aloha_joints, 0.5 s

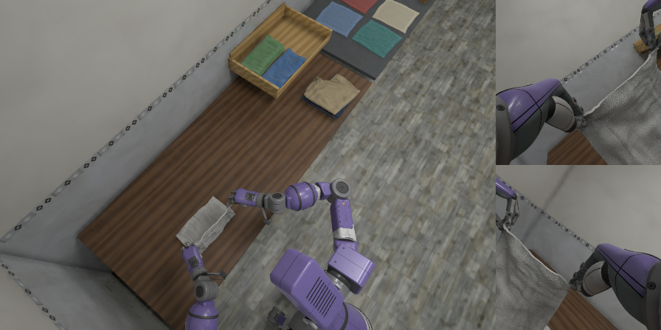R joints 103 60 -69 120 38 -46 53, 592 -138 296, 52 21 -83, 77 32 56, 0, tips 15 44 123, 23 49 125, 7 47 125, -12 47 122. L joints 98 56 -67 118 34 -48 53, 604 121 277, 51 -21 -83, -77 31 -55, 0, tips 17 -40 125, 23 -52 126, 6 -49 126, -12 -47 122. Torso joints 418. Base. Camera 312 146 1583, 24 -33 -91, -79 -61 2
[1.718, 0.975, -1.167, 2.054, 0.591, -0.837, 0.929, 0.00, 0.017, -0.040, 0.125, 0.023, -0.052, 0.126, 0.006, -0.049, 0.126, -0.012, -0.047, 0.122, 1.793, 1.054, -1.204, 2.094, 0.664, -0.809, 0.917, 0.00, 0.015, 0.044, 0.123, 0.023, 0.049, 0.125, 0.007, 0.047, 0.125, -0.012, 0.047, 0.122, 0.418, 0.000, 0.000, 0.000]

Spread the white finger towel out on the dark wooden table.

[1.695, 1.031, -1.225, 2.176, 0.590, -0.910, 0.979, 0.00, 0.019, -0.072, 0.109, 0.019, -0.030, 0.117, 0.005, -0.040, 0.121, -0.012, -0.047, 0.122, 1.775, 1.114, -1.261, 2.222, 0.666, -0.886, 0.970, 0.00, 0.019, 0.072, 0.109, 0.018, 0.029, 0.115, 0.005, 0.039, 0.120, -0.012, 0.047, 0.122, 0.417, 0.000, 0.000, 0.000]
